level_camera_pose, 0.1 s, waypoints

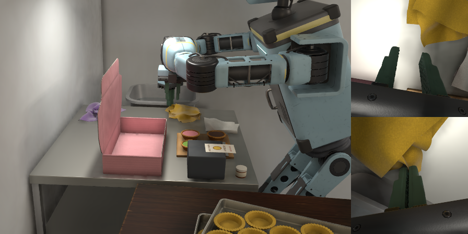R -8 543 1638, 0 100 -1, -69 -1 -73, 1. L 2 466 1491, 0 99 17, 100 0 -4, 30. Base. Camera 580, 1 35 94, 100 -3 0
R498636659500600499431499427001 L500617623500599517600500496030 B500500500

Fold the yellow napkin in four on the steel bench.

R499626660500600494425496434000 L500616622500599517600500497033
